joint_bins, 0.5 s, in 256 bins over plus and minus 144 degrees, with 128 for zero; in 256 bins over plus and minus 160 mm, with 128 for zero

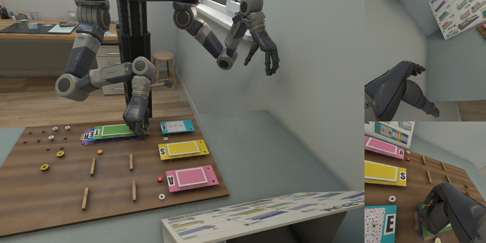R joints 37 44 -81 107 6 -105 93, 482 -154 831, 10 10 -99, 71 -70 0, 3, tips 18 33 106, 18 59 108, 6 43 68, -10 41 61, -22 40 55. L joints 48 58 -30 106 38 -111 13, 495 337 1032, 4 1 -100, -99 -10 -4, 96, tips 15 12 123, 21 -106 124, 4 -106 125, -13 -107 122, -28 -104 102. Torso joints 526. Base. Camera 1000 -305 1311, -67 41 -62, 47 88 8

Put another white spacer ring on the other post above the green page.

128 128 128 128 128 128 128 35 128 122 129 127 134 128 128 128 131 128 128 131 128 128 129 128 128 128 128 128 128 128 255 128 128 128 128 128 128 128 128 128 128 128 128 128 128 128 128 128 128 128
